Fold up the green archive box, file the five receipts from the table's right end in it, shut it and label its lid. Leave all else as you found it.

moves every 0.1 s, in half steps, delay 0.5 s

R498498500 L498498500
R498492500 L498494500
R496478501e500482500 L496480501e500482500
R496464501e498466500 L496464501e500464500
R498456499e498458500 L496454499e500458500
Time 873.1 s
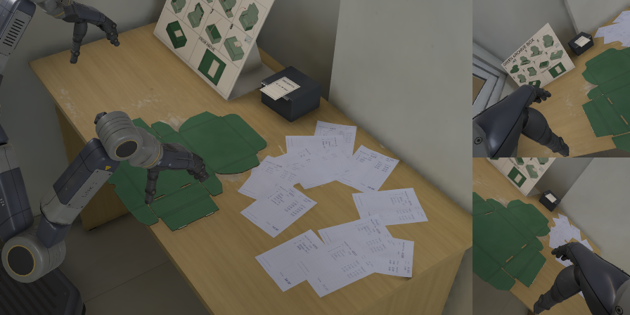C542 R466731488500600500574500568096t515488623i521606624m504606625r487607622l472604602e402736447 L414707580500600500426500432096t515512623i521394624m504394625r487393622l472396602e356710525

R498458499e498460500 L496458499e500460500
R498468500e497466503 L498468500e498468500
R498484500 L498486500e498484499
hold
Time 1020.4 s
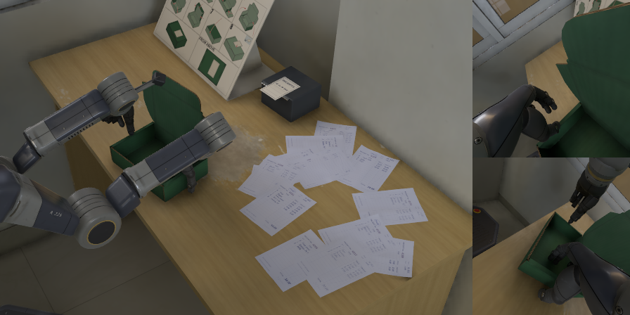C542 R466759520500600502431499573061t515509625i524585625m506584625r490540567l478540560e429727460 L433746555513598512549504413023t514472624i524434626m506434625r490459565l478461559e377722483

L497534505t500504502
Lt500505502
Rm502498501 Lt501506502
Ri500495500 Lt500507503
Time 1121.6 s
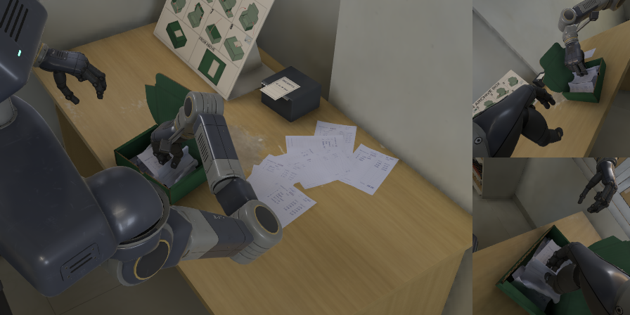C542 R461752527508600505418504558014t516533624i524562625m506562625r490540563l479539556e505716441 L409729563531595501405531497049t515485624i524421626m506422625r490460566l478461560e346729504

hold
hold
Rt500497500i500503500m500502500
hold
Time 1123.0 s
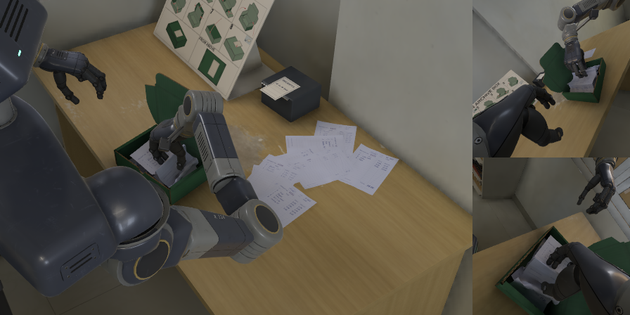C542 R461749527508599506418503558037t514521625i524573626m506573625r490540566l479539560e506715441 L409729563531595501405531497049t515485624i524421626m506422625r490460566l478461560e346729504

R488516529512508491500m500503500
R493514514507504496500
Rt500499500
hold
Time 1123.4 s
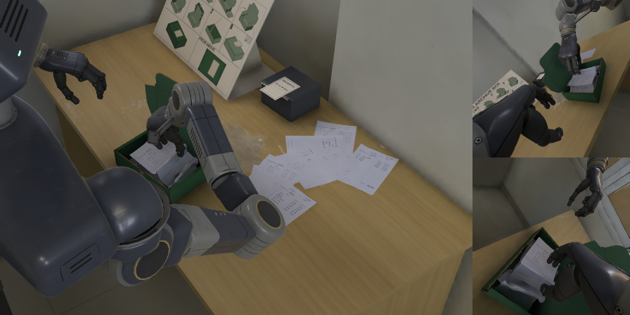C542 R461741533519596518425503566046t515517625i524577626m506578625r490540566l479539560e506713443 L409729563531595501405531497049t515485624i524421626m506422625r490460566l478461560e346729504

hold
R501516498e501500498
R502532500
R502538500
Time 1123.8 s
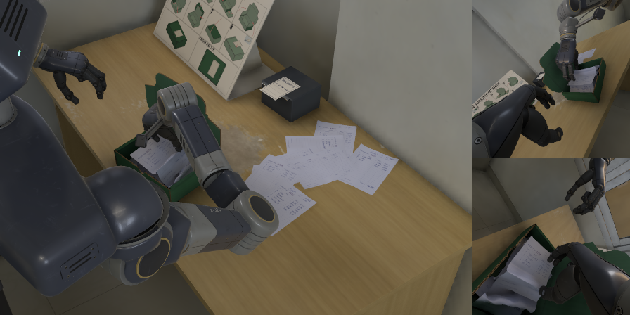C542 R459744537524594523427502569052t515513625i524580626m506580625r490540566l479539560e504713444 L409729563531595501405531497049t515485624i524421626m506422625r490460566l478461560e346729504

R500536498
R499534496
R501532496
R501528498
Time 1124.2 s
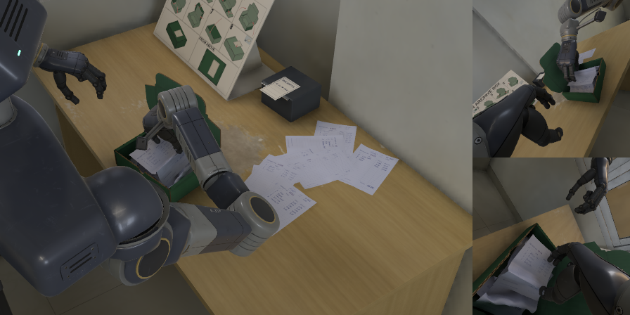C542 R459748538524594523427502569052t515513625i524580626m506580625r490540566l479539560e504714443 L409729563531595501405531497049t515485624i524421626m506422625r490460566l478461560e346728504

R500524498
R500518498i500501500
R500512498i500502500
R501510498
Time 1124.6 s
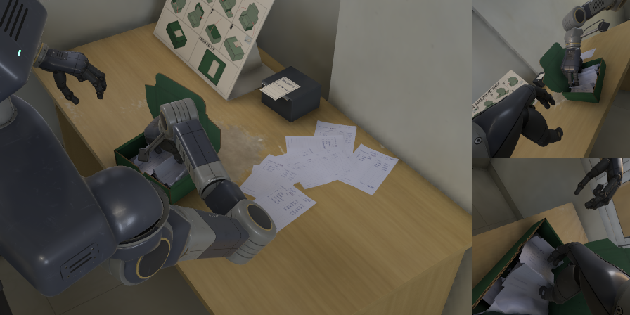C542 R459755537524594523427502569052t515513625i524580626m506580625r490540566l479539560e502718442 L409729563531595501405531497049t515485624i524421626m506422625r490460566l478461560e346728504

hold
Ri501503500
R501506496
R501494496
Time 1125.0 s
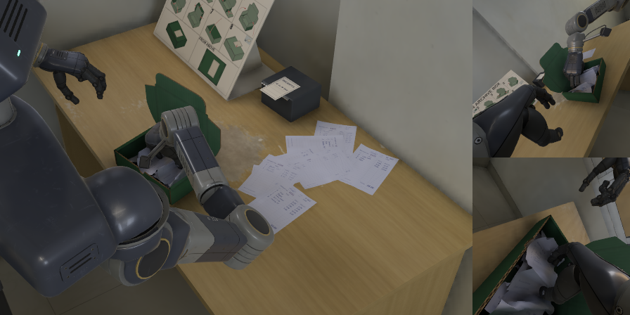C542 R459758538524594524427501569052t515513625i523579625m506580625r490540566l479539560e501719441 L409729563531595501405531497049t515485624i524421626m506422625r490460566l478461560e346728504

R499474496t501501500i501503501
R497442497i501502500
R497414486t501504500i500496500m500496500e518466516
R503400452500502502500t500505500i500489500m500495500e532472495
R516398418501508504500t500505500i500493500e540488468
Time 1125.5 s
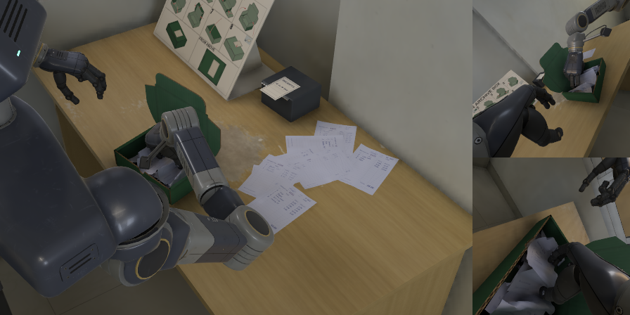C542 R459758537524594523427501569052t515513625i523580625m506580625r490540566l479539560e501719441 L409729563531595501405531497049t515485624i524421626m506422625r490460566l478461560e346728504

R529420407501524514500t499504500i500495500m500495500e534512445
R541448412502542524500t500504500i500497500m500496500
R550470416503548528500t500500499i500499500m500501500
R558480416503550530500t501513498i499493499m500495499r500500498l500500499
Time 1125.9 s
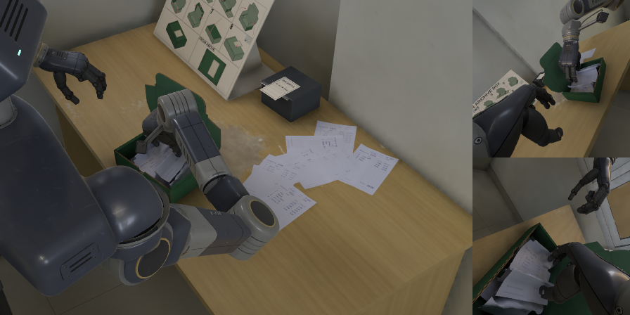C542 R459741533524594523428501569047t516516625i524578625m506577625r490540566l479539560e506714442 L409729563531595501405531497049t515485624i524421626m506422625r490460566l478461560e346728504

R565486417503550530500t500502500i500499500m500498500r500501500l501500500
R569488420504550528500t501511498i499494499m500494499r500500499l500500499e474550407
R573490425504550528500t499496501i500503501m500501501r500500501l500500501
R576490429503550530500
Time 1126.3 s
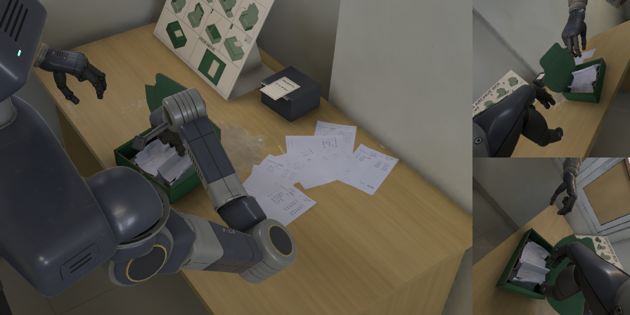C542 R467728514515597520449490585037t515520624i524572625m506573625r490540566l479539560e511720426 L409729563531595501405531497049t515485624i524421626m506422625r490460566l478461560e346728504

R581492434503550530500
R586492437503550530500i500501500
R588494438504550528500t500499500
R587494440504548528500e465514467
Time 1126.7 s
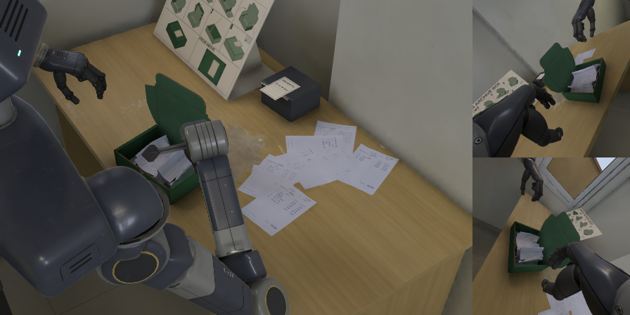C542 R482725497500598522487479597025t516528623i523568625m506569624r490540565l479539559e505732406 L409729563531595501405531497049t515485624i524421626m506422625r490460566l478461560e346728504

R586494439503548530500e479508474
R585494441503548528500e486506483
R567494451503540522500e491502488
R547496464502528516500
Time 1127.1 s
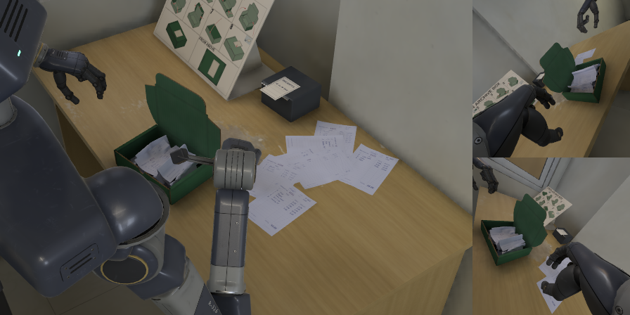C542 R499723483488595528529477593034t515523624i523571626m506572625r490540566l478539560e493739394 L409729563531595501405531497049t515485624i524421626m506422625r490460566l478461560e346728504

R524498482502514508500
R507498494500504502500
hold
hold
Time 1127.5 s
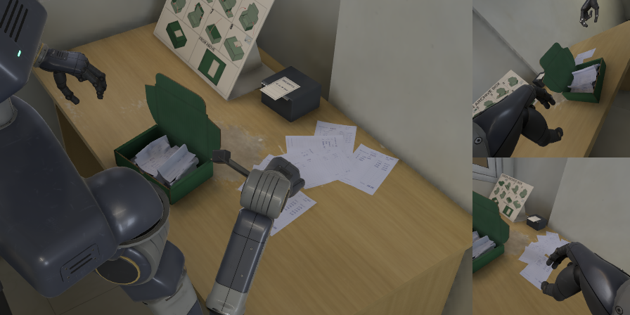C542 R516722472479591536562484577034t515523624i523571626m506572625r490540566l478539560e489741390 L409729563531595501405531497049t515485624i524421626m506422625r490460566l478461560e346728504

R500500498 B500501500
B499508500
B496522500
B494537499
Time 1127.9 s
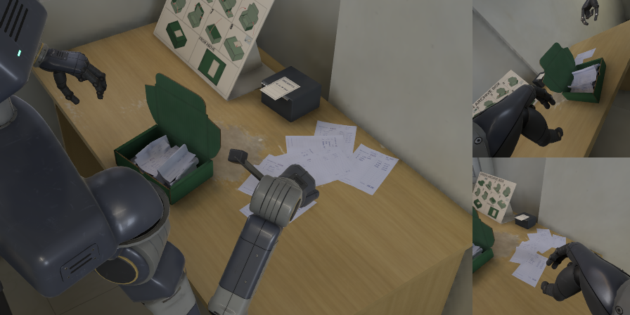C542 R520722470478590538568486572034t515523624i523571626m506572625r490540566l478539560e489741389 L409729563531595501405531497049t515485624i524421626m506422625r490460566l478461560e346728504

B492548499
B491554499
B491554499
B492549499
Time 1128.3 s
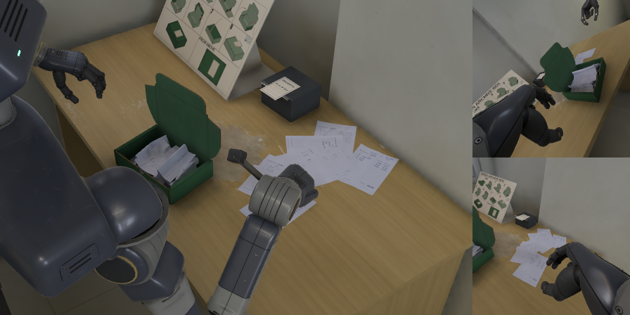C542 R517722471477590538568486572034t515523624i523571626m506572625r490540566l478539560e486741392 L407729564531595501405531497049t515485624i524421626m506422625r490460566l478461560e343728506

B493540499
B496527500
B498511500
hold
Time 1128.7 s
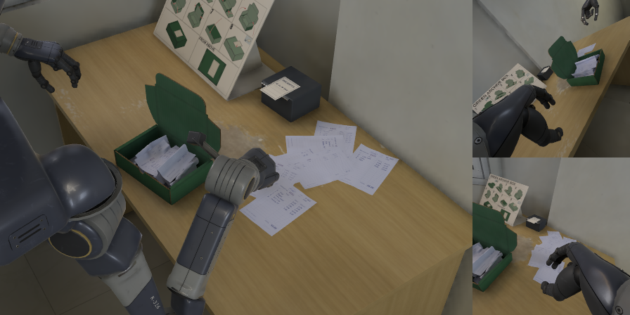C542 R497721485478590538568486572034t515523624i523571626m506572625r490540566l478539560e466741404 L386729578531595501405531497049t515485624i524421626m506422625r490460566l478461560e324728519

hold
hold
hold
hold
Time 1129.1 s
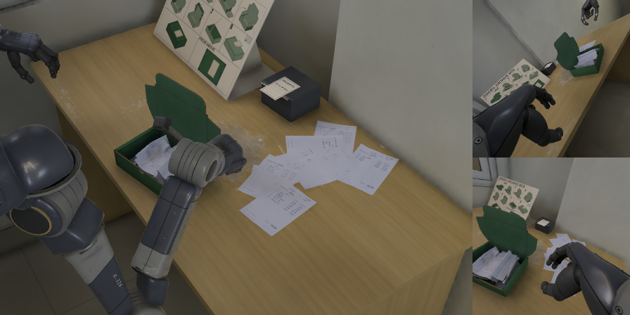C542 R486721492478590538568486572034t515523624i523571626m506572625r490540566l478539560e456741411 L376729585532595501405532497049t515485624i524421626m506422625r490460566l478461560e313728526

hold
hold
hold
R504498526 L519496483t500495500i500506499m500505500
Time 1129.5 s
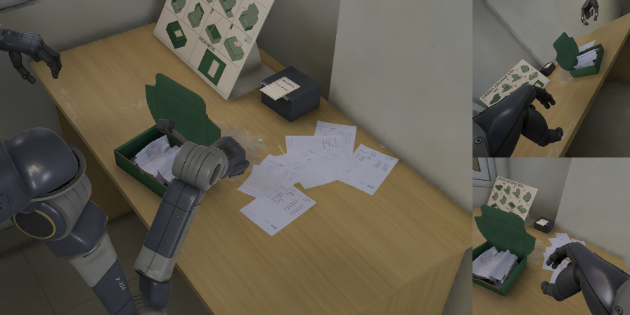C542 R487722491478590538568486572034t515523624i523571626m506572625r490540566l478539560e456741411 L377729585531595501405531497049t515485624i524421626m506422625r490460566l478461560e314728526

R511494557 L541494466500504502500
R537492580 L566490447502518508500i500506500
R563490594 L583486433505530513500t500496500i500504500m500505500
R571492602 L590486427506534515500t500496500i500504500e519480547
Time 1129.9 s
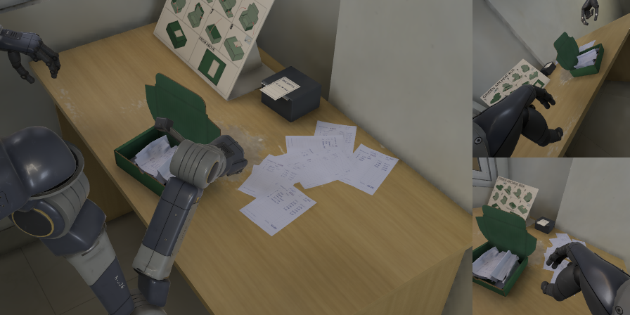C542 R487722491478590538568486572034t515523624i523571626m506572625r490540566l478539560e456741411 L377729585531595501405531497049t515485624i524421626m506422625r490460566l478461560e314728526

R565496602 L590486427506534515500m500504500e524474556
R543500586 L588486428505534513500t500499500i499501500m500501500e535470562
R520504565 L589486425505534513500t500494499i499503500m500503499r500500499l501500499e549466567
R506502534 L589486425505534513500t500499500i499500500m500501500r501500500l501500500e564460569
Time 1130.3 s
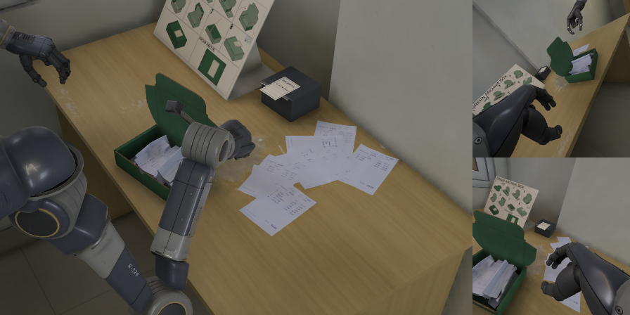C542 R495720508478590537568487573034t515522624i523571626m506572625r490540566l478539560e470734418 L390727574526597499404526510038t515480624i524428625m506427625r490460566l478461560e317729529

R502500508 L590488427505536513500t500494499i500503500m500503500r500500499l501500499e577456566
L592498429506536515500t499501501i501499501m500499501r500500501l500500501e592456558
L593510431505532513500i501499500e601462544
L592524435504526509500e596474525
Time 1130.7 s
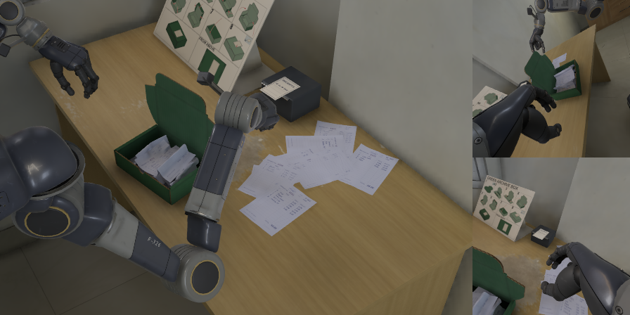C542 R505721528478590537567487573034t515522624i523571626m506572625r490540566l478539560e480725429 L412724556512599498409512539029t515475624i523432625m506431625r490460566l479461559e325722543

L588538444503518505500t500501500
L578560465500508502500
L563580487500502500500
L543596506
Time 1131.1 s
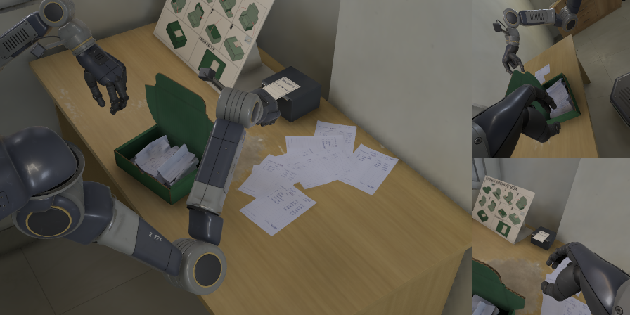C542 R505721529478590538568486572034t515522624i523571626m506572625r490540566l478539560e480725429 L433725541501600500421500561029t515475625i524431625m506431625r490460566l479461560e344712556

L525602517e501534477
L507584513e492528481
L499558504e490522484
L498536500
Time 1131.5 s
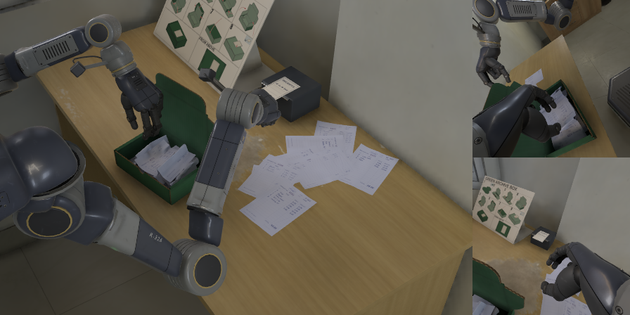C542 R505721528478590538568486572034t515522624i523571626m506572625r490540566l478539560e480725429 L449740535497600501425497566030t515475625i524431625m506431625r490460566l479461560e360713555

L498526500
L498520500
L498516500
L496514501
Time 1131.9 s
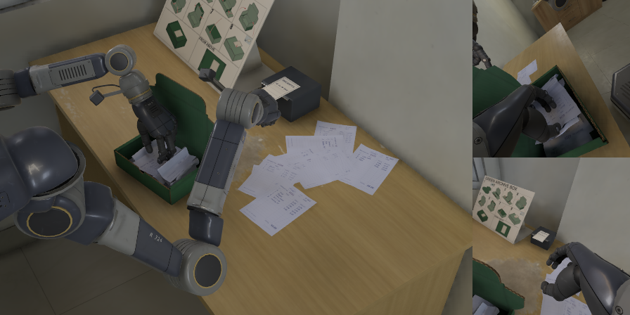C542 R505721528478590538568486572034t515522624i523571626m506572625r490540566l478539560e480725429 L451756537498600501425498566030t515475624i524431625m506431625r490460566l479461560e360719551

Li499500501m500499500
hold
hold
hold
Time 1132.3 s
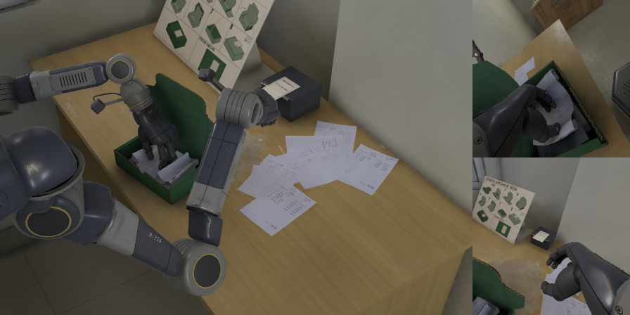C542 R505721528478590538568486572034t515522624i523571626m506572625r490540566l478539560e479725429 L451758537499600501425498566029t515475624i524431625m506431625r490460566l479461560e359720550

hold
R499500502 Lt501501500
hold
Lm500498501
R500498500
Li500499500
R494500501
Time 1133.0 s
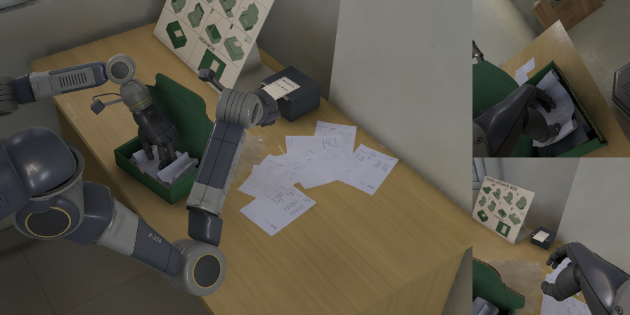C542 R505721528478590538568486572034t515522624i523571626m506572625r490540566l478539560e480725429 L451758537499600501425499566030t514476624i523431626m506431625r490460566l479461560e359720550

R469510509504500499500 Lt502500501
R446520517505500497500
R446516507
R458506489501500498500e483516488
R467502475
R468502470 Lt502501500
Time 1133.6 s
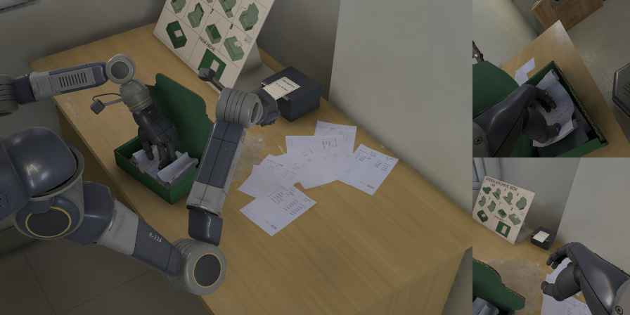C542 R504721529478590538568486572034t515522624i523571626m506572625r490540566l478539560e478726429 L451758537499600501425499566030t515476624i524431625m506431625r490460566l479461560e359720550

R467502473
R464504480t500497501 Lt502501500
R463502492t500495501 Lt502501500m501498501
R464502502t501497501i500499500m500499500
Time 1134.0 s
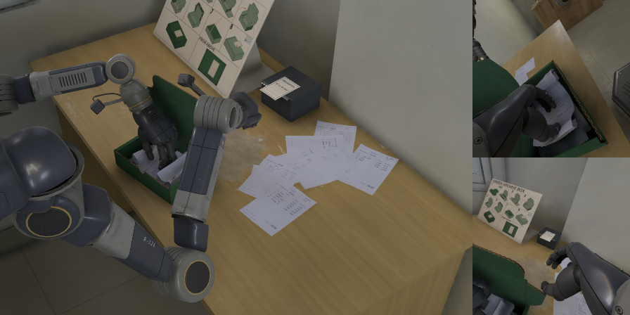C542 R494724529480589541568482572033t515523624i523571626m506572625r490540566l478539560e473731427 L451758537499600501425499566030t515475625i524430625m506431625r490460566l479461560e359720550

R463500511i500498500m500498500
R463500519t502499501i500496500m500496500 Lt502501500m500497501
R467502524t503502500i500497499m500498499l500500499 Li500499500
R475502526t504512497i500493498m500494498r500500497l501500497
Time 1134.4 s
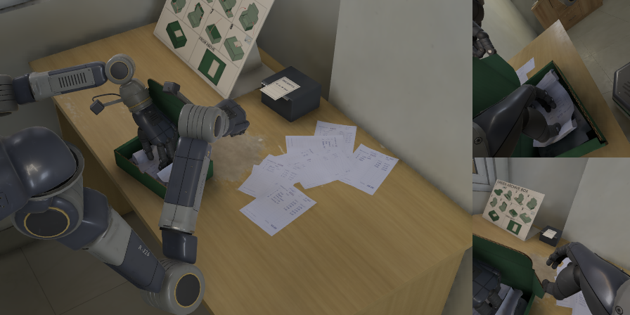C542 R487724524480589541568482571030t514527624i523571626m506572625r490540566l478539560e468734425 L451758537500600502425499566030t515476624i523431625m506431625r490460566l479461560e359720550

R483500525t506523493i499488497m500489496
R489500521t507531487i498484495m500485494r500500497
R492498518i498484495r500500497l501500497
R493498516t503520491i498486495m499489496r500500497e512490507 Lt501500501m500498501
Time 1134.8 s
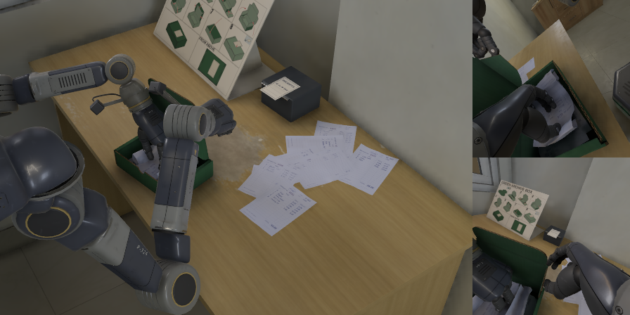C542 R480724526480589541568482571026t511528624i523568626m506569625r490540566l478539560e468735427 L451759537500600501425499566030t515476624i524431625m507431625r490460566l479461560e359720550

R495496512t502516493i499487496m499490497r500500497e512492505 Lt501494499i500502500m500502500r500500498l500500499
R496498507t502517492i499487495m499489496r500500497l500500498 Lt500488498i500504500m500504499r500500497l500500497
R493500506t503519491i499486495m500488495l500500498 Lt501486497i500505500m500505499l501500497
Rt502521490r500501497l500500498 Lt500492498r500500497
